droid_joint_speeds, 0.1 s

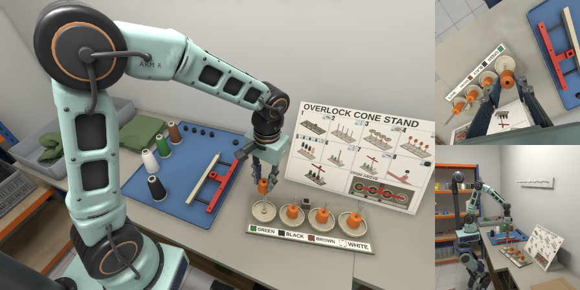R joints 29 14 -13 116 5 50 -22, 343 -264 188, 1 1 -100, 39 92 1, 32. Torso joints 352. Base. Camera -94 -318 757, 67 29 -68, 29 -95 -11

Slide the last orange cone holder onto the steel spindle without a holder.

[0.01, 0.01, -0.02, 0.06, -0.01, -0.08, -0.01, 0.81, 0.000, 0.000, 0.000, 0.00]
